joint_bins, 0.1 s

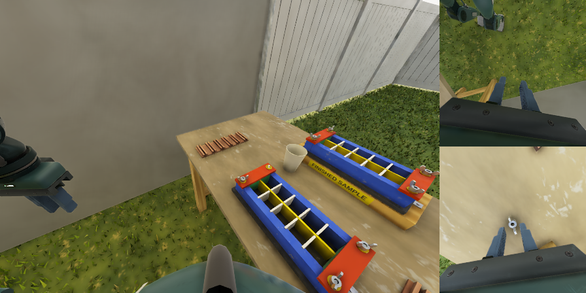R joints 95 95 -119 60 -77 69 -40, 256 -725 47, 1 0 -100, -4 100 0, 30. L joints 120 92 -108 130 -82 101 -140, 299 368 215, -1 0 -100, -2 100 0, 30. Torso joints 455. Base. Head 0 38. Camera 116 0 533, 79 0 -62, 0 -100 0

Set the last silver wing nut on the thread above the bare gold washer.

127 128 127 127 129 127 124 70 128 128 128 128 128 128 128 70 128 128 128 128 128 128
